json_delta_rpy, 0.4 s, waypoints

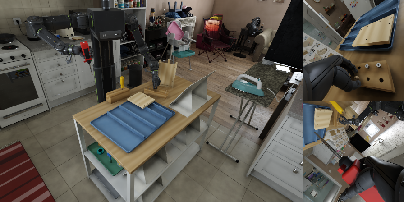R 515 -301 1236, 99 17 -1, -17 99 0, 30, tips 12 -1 106, 22 45 100, 4 38 100, -12 39 99, -24 48 90. L 491 234 858, 0 0 -100, -96 29 0, 20, tips 13 -23 105, 20 -55 105, 5 -56 105, -9 -34 56, -18 -32 50. Base. Camera 1570 -584 1646, -66 49 -57, 55 83 7

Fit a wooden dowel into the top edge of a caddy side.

{"right": {"position": {"x": -0.1, "y": 0.3, "z": 0.3}, "rotation": {"roll": -0.1, "pitch": 0.2, "yaw": 0.0}, "grip": 0.19, "thumb": {"thumb_x": -2.5, "thumb_y": 24.1, "thumb_z": 2.1}, "index": {"index_x": -5.6, "index_y": -13.8, "index_z": -7.2}, "middle": {"middle_x": 0.8, "middle_y": -6.4, "middle_z": -4.9}, "ring": {"ring_x": 3.5, "ring_y": -7.9, "ring_z": -5.3}, "little": {"little_x": 4.0, "little_y": -6.7, "little_z": -3.1}}, "left": {"position": {"x": -0.5, "y": 0.1, "z": -1.4}, "grip": 0.13, "thumb": {"thumb_x": 0.0, "thumb_y": -6.1, "thumb_z": -0.1}, "index": {"index_x": 0.0, "index_y": 4.0, "index_z": 0.0}, "middle": {"middle_x": 0.0, "middle_y": 5.0, "middle_z": 0.0}, "ring": {"ring_x": -0.1, "ring_y": 0.0, "ring_z": 0.0}, "little": {"little_x": 0.3, "little_y": 0.0, "little_z": 0.0}}, "base": {"forward": 0.1, "left": -0.2, "turn_left": 0.0}}
